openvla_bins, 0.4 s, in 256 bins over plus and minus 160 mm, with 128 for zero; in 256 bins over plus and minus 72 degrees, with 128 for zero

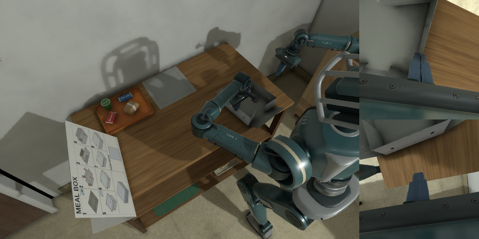R 519 -246 1254, -22 67 71, -51 -70 50, 0. L 293 -59 1227, 7 55 83, -80 53 -29, 0. Base. Camera 1075, -8 -55 -83

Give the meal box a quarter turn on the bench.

128 128 128 128 128 128 2 125 124 131 129 133 135 56 128 128 128
